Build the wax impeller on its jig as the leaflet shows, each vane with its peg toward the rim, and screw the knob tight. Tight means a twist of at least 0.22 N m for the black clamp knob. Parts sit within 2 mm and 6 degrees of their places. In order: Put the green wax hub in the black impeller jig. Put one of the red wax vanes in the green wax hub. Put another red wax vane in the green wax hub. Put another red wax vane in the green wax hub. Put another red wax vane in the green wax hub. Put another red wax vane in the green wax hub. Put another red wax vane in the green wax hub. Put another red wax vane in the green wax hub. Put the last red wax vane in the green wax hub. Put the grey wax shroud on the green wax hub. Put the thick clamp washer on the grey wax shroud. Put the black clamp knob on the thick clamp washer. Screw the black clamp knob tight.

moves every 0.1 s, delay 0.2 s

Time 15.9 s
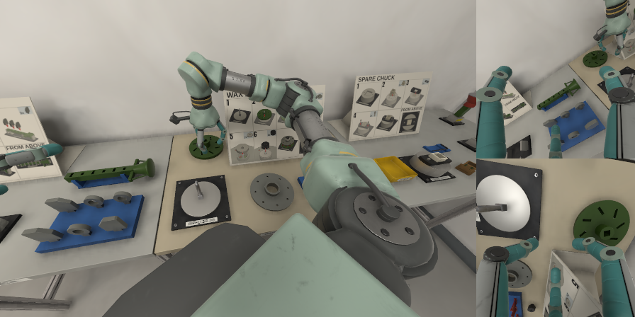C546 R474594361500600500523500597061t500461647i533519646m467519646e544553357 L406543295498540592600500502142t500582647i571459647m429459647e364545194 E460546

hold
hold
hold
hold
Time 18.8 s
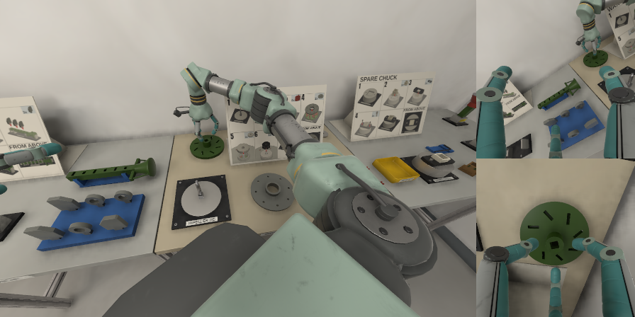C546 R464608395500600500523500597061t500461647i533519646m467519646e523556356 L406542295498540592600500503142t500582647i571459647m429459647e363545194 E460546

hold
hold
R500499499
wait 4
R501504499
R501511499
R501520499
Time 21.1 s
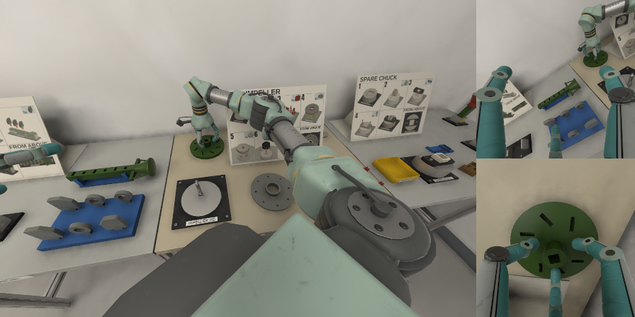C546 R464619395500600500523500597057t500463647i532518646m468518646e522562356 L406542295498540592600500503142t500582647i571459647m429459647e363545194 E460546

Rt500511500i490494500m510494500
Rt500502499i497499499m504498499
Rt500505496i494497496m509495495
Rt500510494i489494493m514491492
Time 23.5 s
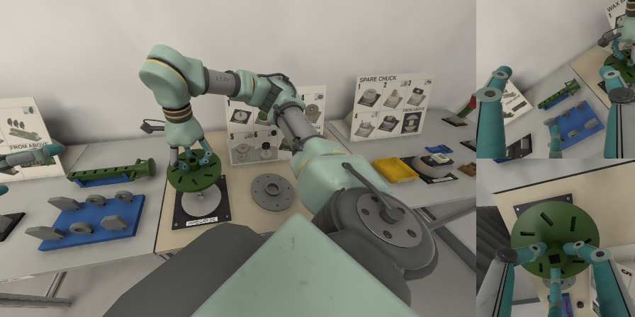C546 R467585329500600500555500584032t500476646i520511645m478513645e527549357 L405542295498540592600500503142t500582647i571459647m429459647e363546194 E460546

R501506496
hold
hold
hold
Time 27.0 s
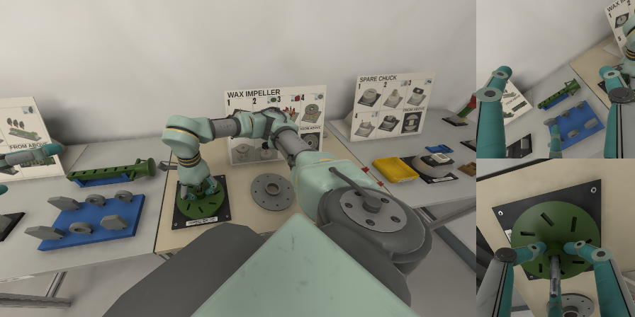C546 R468616325500600499556501583036t500473646i521512645m476513646e529571356 L405542295498540592600500503142t500582647i571459647m429459647e363545194 E460546

R506453501t500496500i506504501
R521447507t500498501m498502501
R540449515501501500500e537466506
R561463523501502500500e564476504
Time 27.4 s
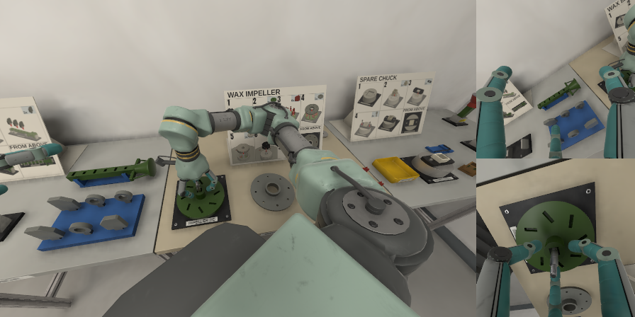C546 R468609325500600499556501583050t500467646i528516646m471516646e528566356 L405542295498540592600500503142t500582647i571459647m429459647e363545194 E460546

R575478529e582486498
R583490531500503499500
R585495533
R585497532500503499500
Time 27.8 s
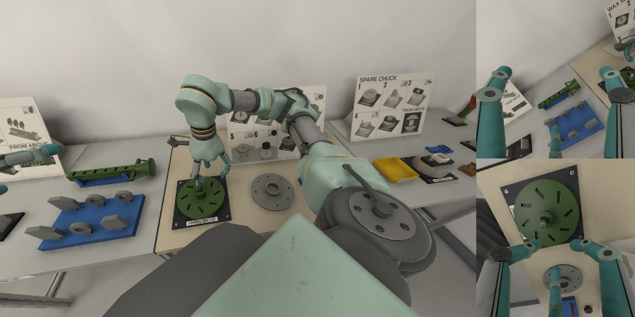C546 R482596330500600500557501582053t500465647i530517646m469517647e543558358 L406542295498540592600500502142t500582647i571459647m429459647e363546194 E460546

R585498532
R585498532500502499500
R585498532501502499500
R586498532501503499500
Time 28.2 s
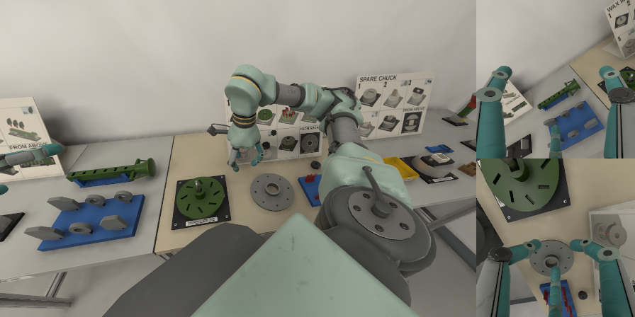C546 R507595340500600499559501580053t500465647i530517646m469517647e574555351 L405542295498540592600500502142t500582647i571459647m429459647e363546194 E460546

R585498532
R585498532501503500500
R584498531
R578498529501502499500
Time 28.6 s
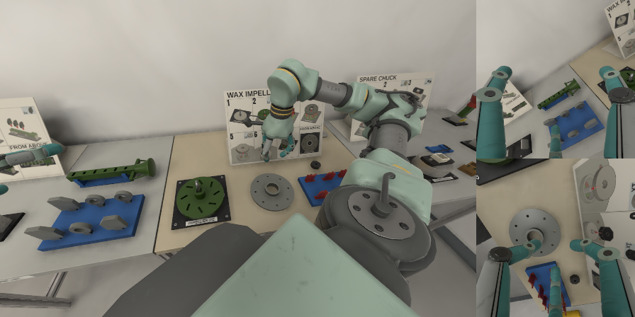C546 R530595349500600499561500579053t500465647i530517646m469517647e599552335 L405542296498540592600500502142t500582647i571459647m429459647e363546194 E460546

R570498525501502499500
R554498520
R539498514
R523498508
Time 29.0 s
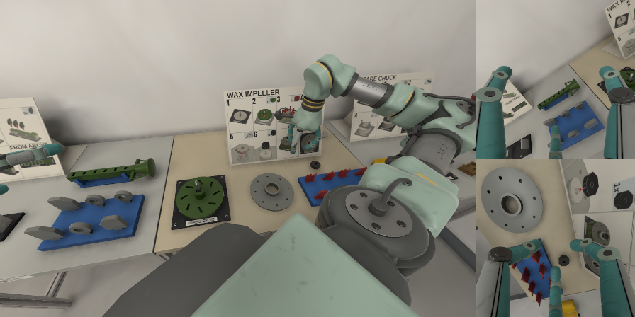C546 R557595359500600500563500578053t500465647i530517646m469517647e613549319 L405542296498540592600500502142t500582647i571459647m429459647e362546194 E460546

hold
hold
hold
hold
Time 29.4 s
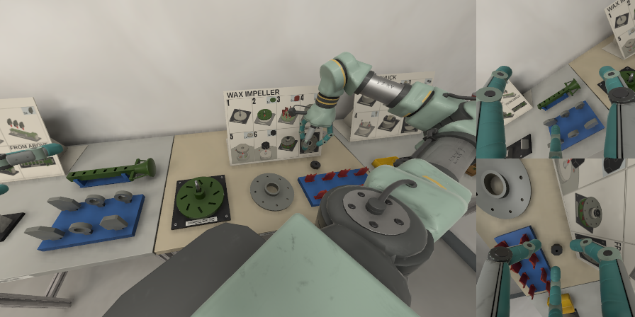C546 R567595363500600500564500577053t500465647i530517646m469517647e616547314 L405542296498540592600500503142t500582647i571459647m429459647e362546194 E460546

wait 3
R499498498
hold
hold
B496502500
B486509500
B473518500
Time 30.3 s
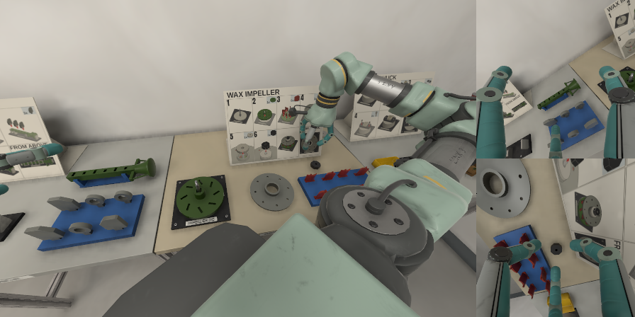C546 R567595363500600500564500577053t500465647i530517646m469517647e616547314 L405542296498540592600500503142t500582647i571459647m429459647e363546194 E460546

B463525500
B460527501
B466523501
B478515500
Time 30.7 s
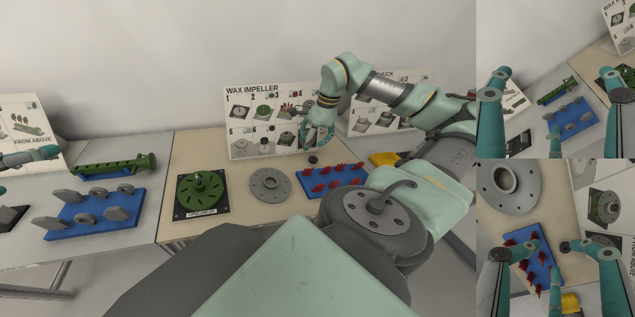C546 R567595362500600500564500577053t500465647i530517646m469517647e617547311 L405542294498540592600500503142t500582647i571459647m429459647e363545191 E460546

hold
hold
hold
hold
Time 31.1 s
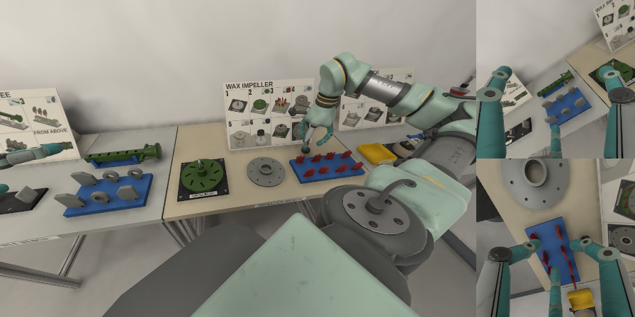C545 R567594365500600501564499577053t500465647i530517646m469517647e616547318 L405542297498539592600500503142t500582647i571459647m429459647e362546198 E460546

hold
hold
hold
hold
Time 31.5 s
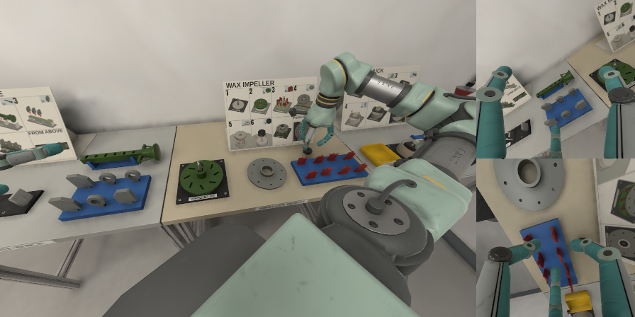C546 R567595363500600500564500577053t500465647i530517646m469517647e616547313 L405542295498540592600500503142t500582647i571459647m429459647e363546193 E460546

hold
hold
hold
hold
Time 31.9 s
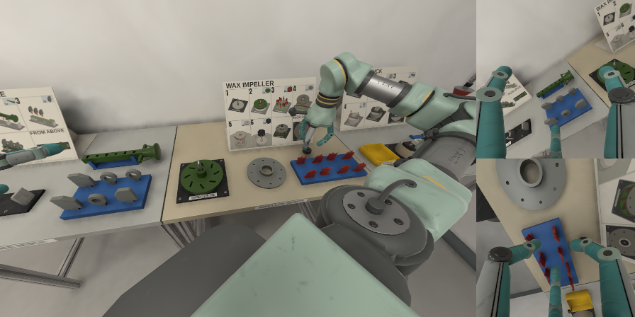C546 R567595363500600500564499577053t500465647i530517646m469517647e616547315 L405542296498540592600500503142t500582647i571459647m429459647e363546195 E460546

hold
hold
R502499499500504499500t500508500i494497501m507496500
R505500500501510498500t500513500i491494501m511494500
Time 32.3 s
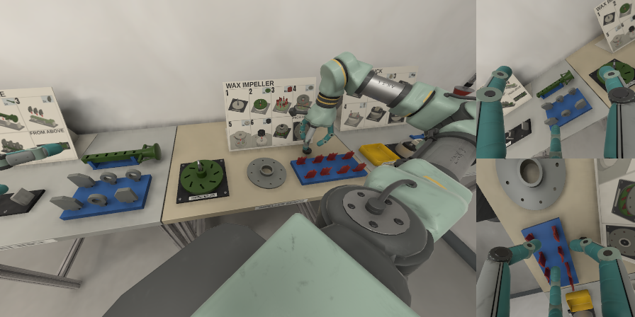C546 R567595363500600500564499577053t500465647i530517646m469517647e616547314 L405542296498540592600500503142t500582647i571459647m429459647e363546194 E460546

R510501500501520497500t500513499i490494500m511494499
R515502501502530495500t500503499i497498499m503498499
R521504501503540494500t500507497i491495496m510495496
R525505502505547493500t500501500i498499500m501499500
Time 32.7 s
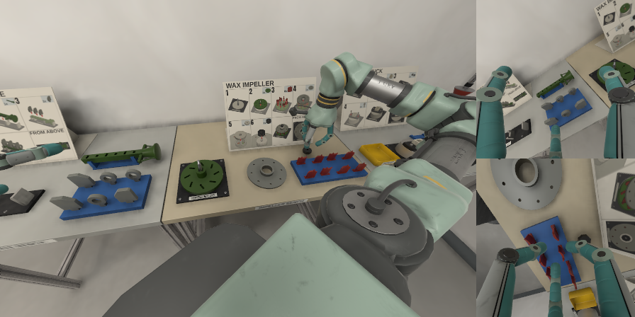C546 R568595363502600501570498572033t500477647i522513647m478513647e616547314 L405542296498540592600500503142t500582647i571459647m429459647e363546194 E460546

R527505502507552492500t500506498i492495497m508495497e503504496
R528505502508555492500t500510496i487493494m512493494
R528505503510556492500t500500501i500500501m500500501
R529506503511556492500t500499501i500500501m500500501
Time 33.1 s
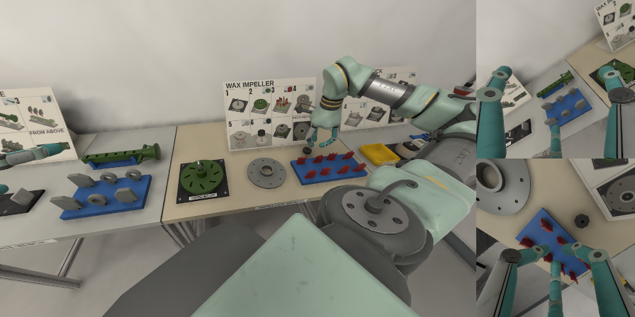C546 R575597364509600502593491534022t500481645i517509645m483509645e617546312 L405542296498540592600500503142t500582647i571459647m429459647e363546194 E460546

R529506503513556492500t500493503i507504504m493504504
R529506502514556492500t500497502e502505497
R529506502515555493500i503502502m497502502e503504495
R528506502517555493500e502501496
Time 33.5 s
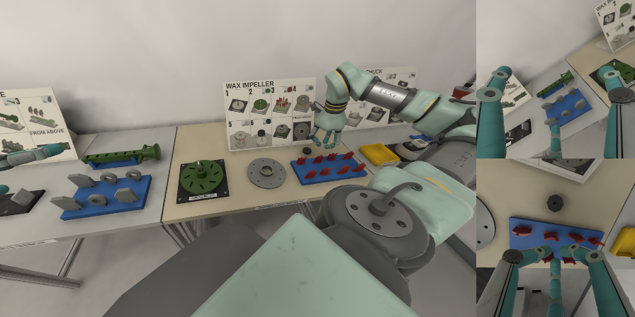C546 R584599365520598503595482476016t500483645i513508645m487508645e618548310 L405543296498540592600500503142t500582647i571459647m429459647e362546194 E460546

R528506502518554494500e503496494
R528506502519553494500e502492495
R526508503519548494500e501492497
R523510502517542495500e501497498
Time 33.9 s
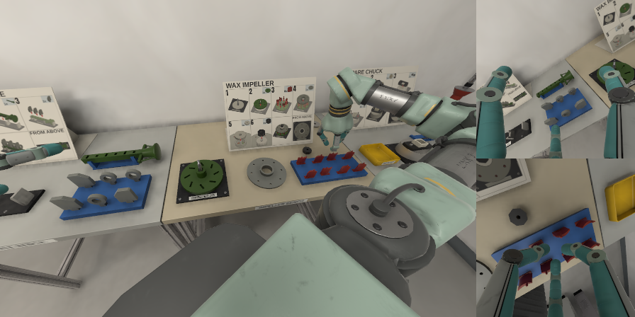C546 R593601366530595505564483425022t500481647i517510647m483509647e619548309 L405542296498540592600500503142t500582647i571459647m429459647e362546194 E460546

R516514501513530496500
R509516500508518498500
R504513499
R501508499502503499500
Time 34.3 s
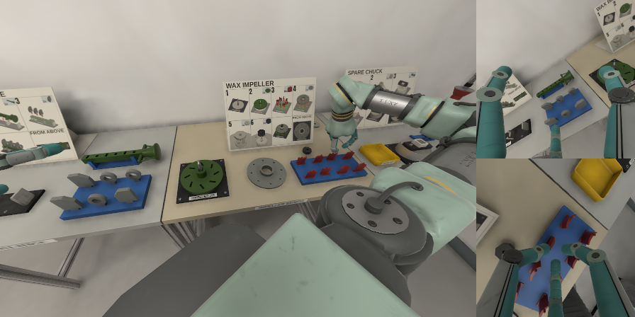C546 R601604367538592506523497403022t500481647i517510647m484510647e620547307 L405542296498540592600500503142t500582647i571459647m429459647e362546194 E460546

hold
hold
hold
hold
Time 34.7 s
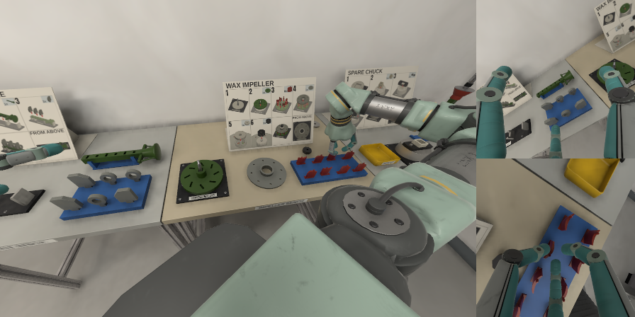C546 R602608367540592506515500401022t500481647i517510647m484510647e620547307 L405542296498540592600500503142t500582647i571459647m429459647e362546194 E460546

R500503498
R500509498500500501500
R500517497
R500523497
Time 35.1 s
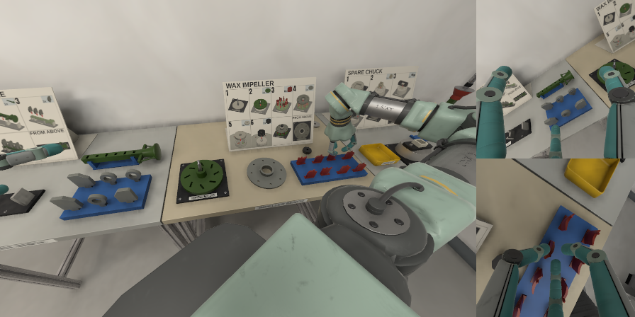C546 R602609367540591506515500401022t500481647i517510647m484510647e620547307 L405542296498540592600500503142t500582647i571459647m429459647e362546194 E460546

R500523498
R500520499
R499512499
hold
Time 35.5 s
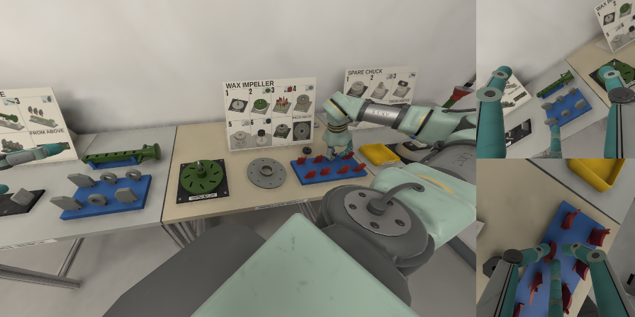C546 R602615367539592506515500401022t500481647i517510647m484510647e620549308 L405542296498540592600500503142t500582647i571459647m429459647e362546194 E460546

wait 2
R500499498
hold
Rt500505500i496498500m504498500
hold
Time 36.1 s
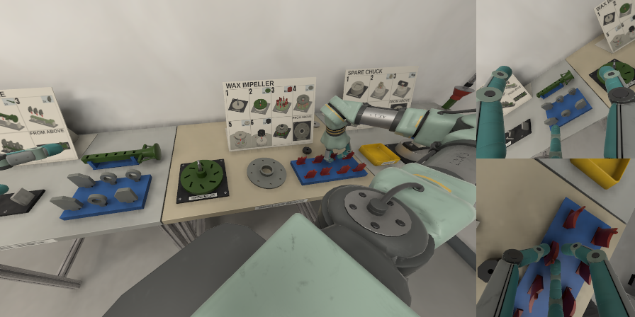C546 R602618367539592506515500401022t500481647i517510647m484510647e619549308 L405542296498540592600500503142t500582647i571459647m429459647e362546194 E460546

Rt500506500i495497500m504497500
Rt500506500i495497500m504497500
Rt500505500i495497500m504497500
Rt500501500i495497500m505497500
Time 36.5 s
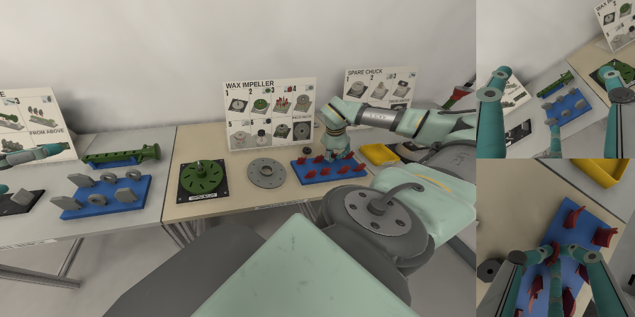C546 R602618367539592506515500401012t500487647i512507647m487507647e619549308 L405542296498540592600500503142t500582647i571459647m429459647e362546194 E460546

Rt500503498i497498498m503498498
Rt500507496i493495495m507496495
Rt500511494i491494493m510494493
Ri491493494m509494494
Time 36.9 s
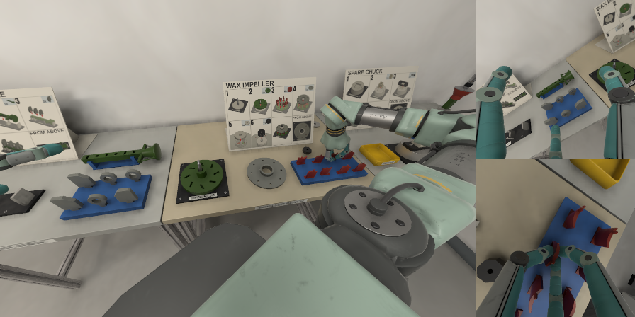C546 R602618367539592506515500401007t500488648i509506648m490506647e619549308 L405542296498540592600500503142t500582647i571459647m429459647e362546194 E460546

R500497499i493493495m506494496
R500491499m505493496
R500483499
R497469498499498500500
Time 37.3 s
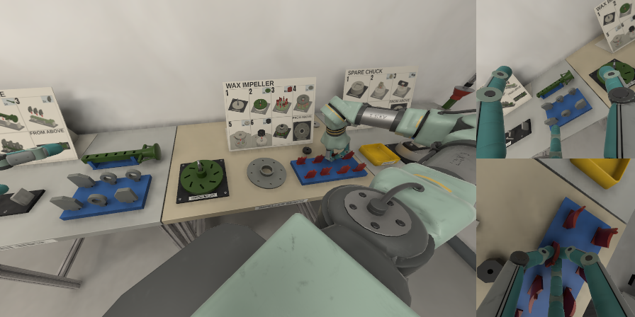C546 R602618367539592506515500401004t500489646i507506646m493506645e619549308 L405542296498540592600500502142t500582647i571459647m429459647e362546194 E460546

R491458497496493501500e499493501
R476458495490481502500i495492495m504492496e496493507
R460466492484468504500e490495517
R446478491480457506500
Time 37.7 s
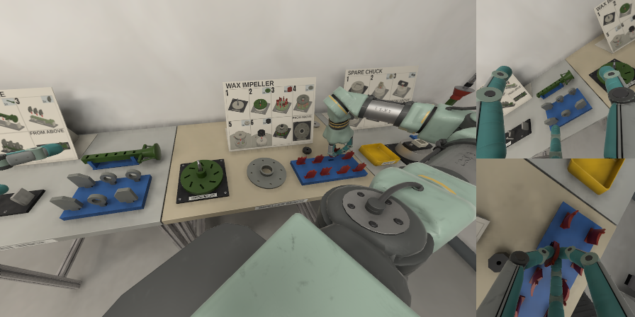C546 R601611367539592506517499401004t500489646i507506645m493506645e620548307 L405542296498540592600500503142t500582647i571459647m429459647e362546194 E460546

R440487490478451507500
R437493489478448508500
R436495489479447509500i496492497m503493497
R436496488481447510500
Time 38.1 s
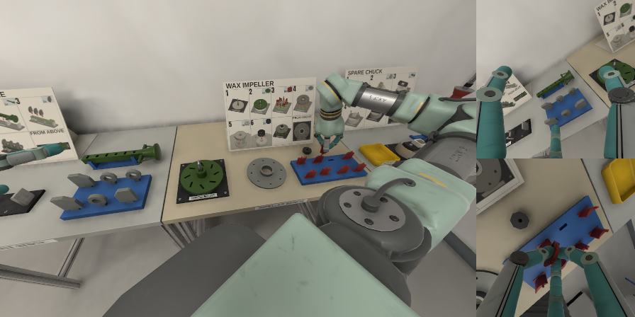C546 R588603365532595503552485416003t500489647i507505645m492505645e617546313 L405542296497540592600500503142t500582647i571459647m429459647e362546194 E460546

R437496488482447510500
R437496489484446511500
R437496489485446512500
R436496489486445513500
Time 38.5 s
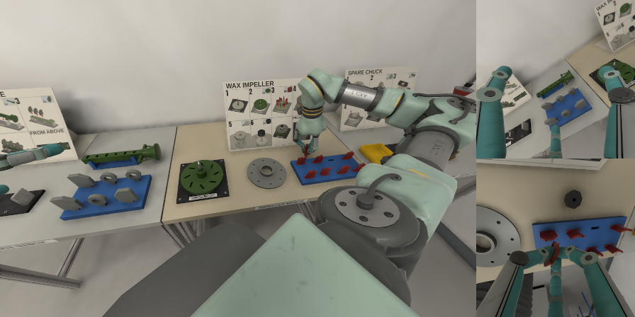C546 R566602362521598497592479468004t500488647i507505646m492505645e611548322 L405542296498540592600500503142t500582647i571459647m429459647e363546194 E460546

R436497489487445514500
R437497489489445514500i497492496m502492497
R437496489490446515500
R437496489492446516500
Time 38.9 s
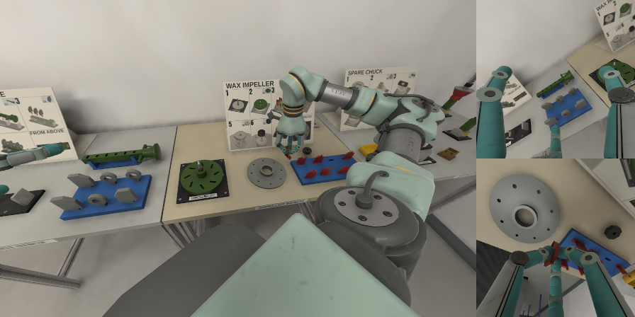C546 R546602359511599492596491526004t500488647i507505646m492505645e602553332 L405542296498540592600500503142t500582647i571459647m429459647e363546194 E460546

R436496489493446517500
R437496489495445517500e461510526
R437496489496445518500e458509525
R437496489498446519500t500512494i497492497m502493498e458506523
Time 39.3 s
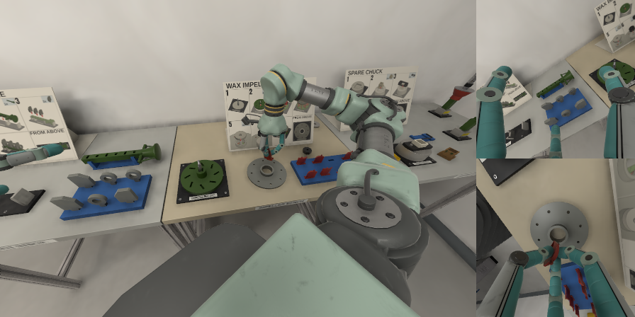C546 R527601356501599486567510574004t500488647i508505645m492505645e592557340 L405542296498540592600500503142t500582647i571459647m429459647e363546194 E460546

R437496489499446520500e458507521
R437496489501447520500e458509519
R437497489502447521500
R437498489503448522500
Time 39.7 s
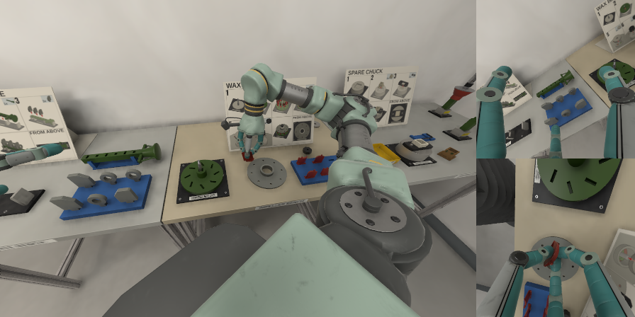C546 R507600354491598481513520597004t500488647i508505645m492505645e580559348 L405542295498540592600500503142t500582647i571459647m429459647e363546194 E460546

R439502489504449522500
R447513491505456519500
R459525492504466515500
R474530494503478510500
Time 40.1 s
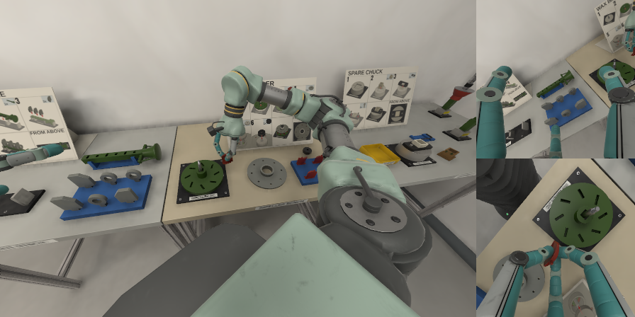C546 R488600351481595476457514589004t500488647i508505645m492505645e567562353 L405543295498540592600500503142t500582647i571459647m429459647e363546194 E460546

R487528496
R495518499
hold
R500503499
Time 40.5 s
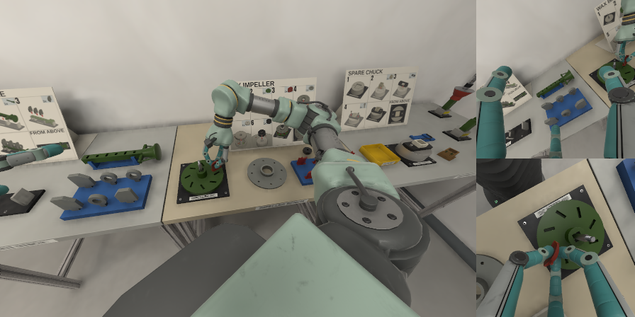C546 R480608349477594474436506577004t500488647i508505645m492505645e561568354 L405543295498540592600500503142t500582647i571459647m429459647e363546194 E460546

hold
hold
hold
hold
hold
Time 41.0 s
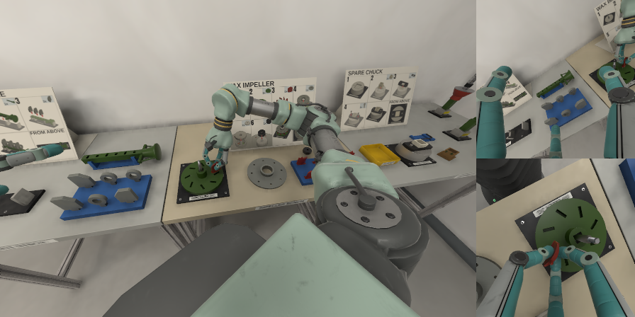C546 R479611349477594474435505576004t500488647i508505645m492505645e561569354 L405543295498540592600500503142t500582647i571459647m429459647e363546194 E460546

R502499500
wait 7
R500502499502499500500
R500505499503499499500
R500507499
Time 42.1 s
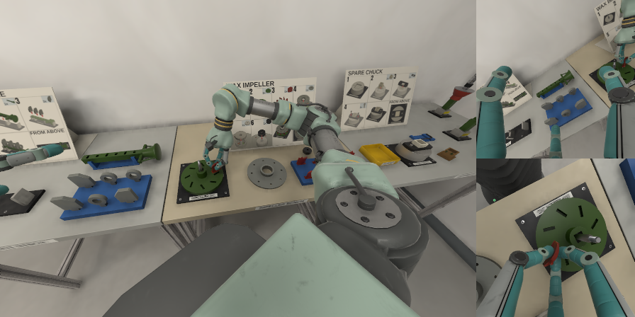C546 R479611350477594474435505576004t500488647i508505645m492505645e561569354 L405543295498540592600500503142t500582647i571459647m429459647e363546194 E460546

R500506499
R500506499
R500507499
R501507499
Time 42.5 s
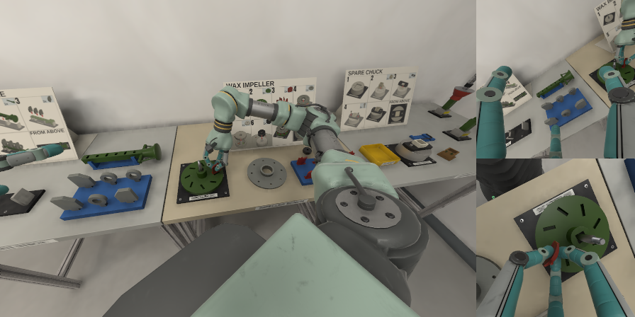C546 R479613350478594476434504575004t500488647i508505645m492505645e561569354 L405543295498540592600500503142t500582647i571459647m429459647e363546194 E460546

R501507499
R501505499
hold
hold
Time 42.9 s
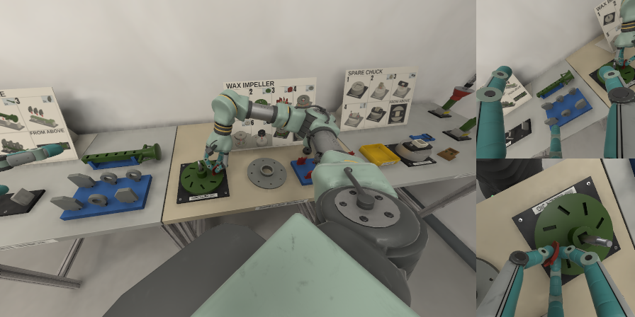C546 R479615350478595476434504575004t500488647i508505645m492505645e561570353 L405543295498540592600500503142t500582647i571459647m429459647e363546194 E460546

hold
R500500499t500506497i499496499m501496499
R500501499t500499500i499500500m501500500
R500500499t500498500i501501500m499501500
R500498499t500498500i503501500m497501500
R501492499t500497500i504502500m496502500
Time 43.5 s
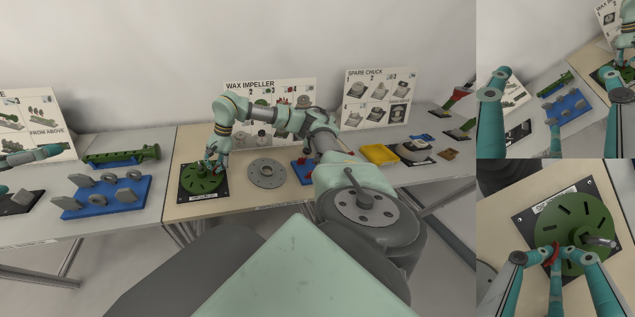C546 R479616350478595476434503575005t500487647i508505646m492505646e561571353 L405543295498540592600500503142t500582647i571459647m429459647e363546194 E460546

R502483499500501499500t500495499i506503500m494503500
R507471500499508497500t500496500i506503501m494503501
R513463501498517493500
R524468503497530488500
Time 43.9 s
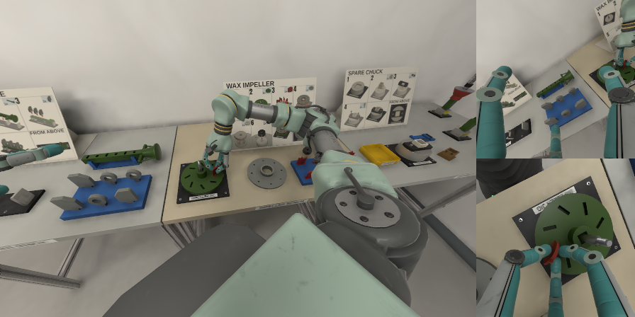C546 R479614350478595476435504576015t500482646i512508646m488508645e561570353 L405543295498540592600500503142t500582647i571459647m429459647e363546194 E460546

R535478504496541484500
R542489505496548481500i501500500
R546494506497552480500e522494494
R547497506498553480500
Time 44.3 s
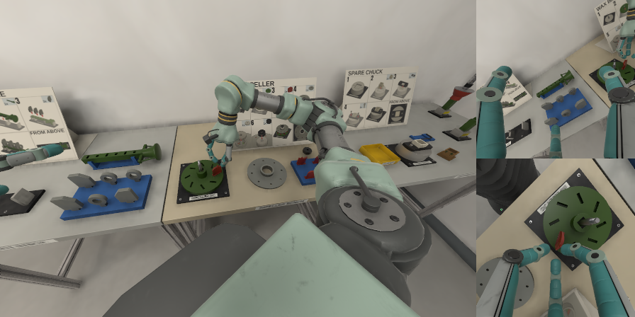C546 R487605351483596479461513591021t500481647i516509646m484509646e563565354 L405543295498540592600500503142t500582647i571459647m429459647e363546194 E460546

R547498506499554480500
R547498505501555481500
R547498505503556482500
R547498505504557482500
